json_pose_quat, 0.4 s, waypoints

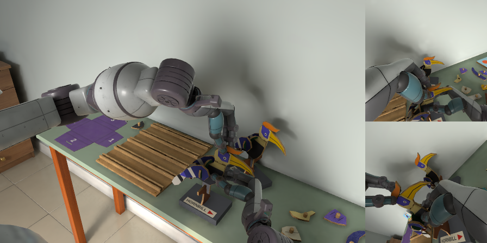R 697 -136 137, 8 100 0, 99 -8 -14, 1, tips 21 44 153, 34 64 155, 8 68 154. L 693 -142 251, 6 -25 -97, -100 -3 -6, 3, tips 22 -46 154, 33 -70 155, 9 -70 154. Base. Camera 115 -422 697, 70 51 -51, 59 -80 1
{"right": {"position": [0.697, -0.136, 0.137], "rotation": [0.515, -0.553, -0.440, -0.485], "gripper": 0.001, "thumb": [0.021, 0.044, 0.153], "index": [0.034, 0.064, 0.155], "middle": [0.008, 0.068, 0.154]}, "left": {"position": [0.693, -0.142, 0.251], "rotation": [0.068, 0.708, -0.694, 0.112], "gripper": 0.003, "thumb": [0.022, -0.046, 0.154], "index": [0.033, -0.070, 0.155], "middle": [0.009, -0.070, 0.154]}, "base": [0.000, 0.000, 0.000]}

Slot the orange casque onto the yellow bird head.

{"right": {"position": [0.697, -0.135, 0.137], "gripper": 0.000, "thumb": [0.024, 0.060, 0.148], "index": [0.032, 0.056, 0.152], "middle": [0.008, 0.061, 0.151]}, "left": {"position": [0.693, -0.140, 0.259], "gripper": 0.012, "thumb": [0.022, -0.041, 0.153], "index": [0.033, -0.076, 0.155], "middle": [0.009, -0.076, 0.154]}}
